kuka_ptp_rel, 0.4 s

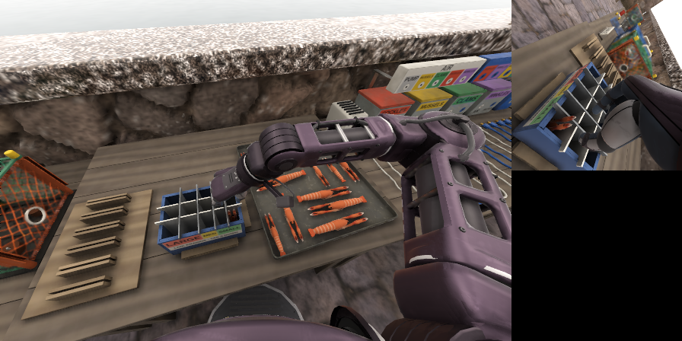R joints 93 34 -88 132 84 -52 -6, 337 55 161, 23 7 -97, -24 97 2, 19, tips 13 17 105, 13 61 106, 6 37 62, -9 34 56, -18 33 50. Torso joints 637. Base. Head -1 50. Camera 128 -4 522, 64 -2 -77, -3 -100 0

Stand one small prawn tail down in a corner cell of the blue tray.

PTP_REL {A1 -4.47, A2 -2.16, A3 -1.78, A4 -7.34, A5 9.70, A6 -1.50, A7 -7.62}
GRIP(19.2)
